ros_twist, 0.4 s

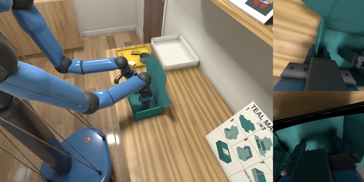R 534 -26 15, 0 0 -100, 0 -100 0, 93. L 530 121 44, 37 -1 -93, 1 -100 2, 27. Base. Camera 323 -628 867, 18 64 -75, 96 -29 -2

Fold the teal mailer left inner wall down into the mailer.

right_twist: {linear: {x: 0.000, y: 0.000, z: 0.000}, angular: {x: 0.00, y: 0.00, z: 0.00}}
right_gripper: {position: 0.094}
left_twist: {linear: {x: 0.006, y: 0.017, z: -0.017}, angular: {x: 0.02, y: -0.03, z: -0.01}}
left_gripper: {position: 0.000}
cmd_vel: {linear: {x: 0.000, y: 0.000}, angular: {z: -0.002}}
